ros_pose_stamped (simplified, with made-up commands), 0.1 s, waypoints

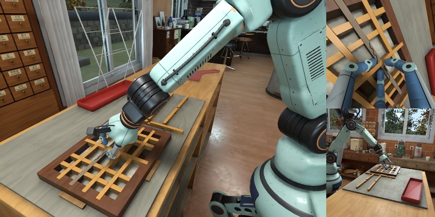R 500 246 901, 56 -1 -83, 42 -86 30, 24, tips 0 -20 147, 18 10 147, -18 10 147. Base. Camera 190 555 1275, 35 -80 -49, -91 -42 3
pose: {position: {x: 0.5002, y: 0.2462, z: 0.9015}, orientation: {x: 0.922, y: 0.255, z: 0.279, w: 0.083}}
gripper: {position: 0.0244}
thumb: {thumb_x: 0.0000, thumb_y: -0.0202, thumb_z: 0.1470}
index: {index_x: 0.0175, index_y: 0.0100, index_z: 0.1466}
middle: {middle_x: -0.0175, middle_y: 0.0100, middle_z: 0.1466}
base: {forward: 0.0000, left: 0.0000, turn_left: 0.000}

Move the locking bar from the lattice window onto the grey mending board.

pose: {position: {x: 0.4993, y: 0.2462, z: 0.8966}, orientation: {x: 0.922, y: 0.255, z: 0.279, w: 0.083}}
gripper: {position: 0.0247}
thumb: {thumb_x: 0.0000, thumb_y: -0.0203, thumb_z: 0.1470}
index: {index_x: 0.0177, index_y: 0.0103, index_z: 0.1467}
middle: {middle_x: -0.0178, middle_y: 0.0103, middle_z: 0.1467}
base: {forward: 0.0003, left: -0.0004, turn_left: 0.000}
